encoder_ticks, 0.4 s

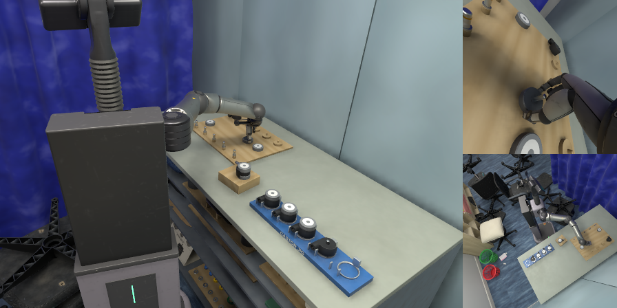R joints 87 19 -70 63 -57 63 95, 492 -559 30, 0 0 -100, 98 -21 0, 29, tips 13 10 105, 13 66 105, 5 37 54, -8 34 49. Torso joints 702. Base. Camera -817 -55 763, 82 -26 -51, -28 -96 4
3041,2267,1248,2763,1396,2767,3133,29,13,10,105,13,66,105,5,37,54,-8,34,49,702,0,0,2048

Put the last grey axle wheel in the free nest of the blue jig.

3145,2191,1176,2965,1355,2808,3168,14,14,29,102,15,49,102,5,38,53,-8,36,47,702,0,0,2048
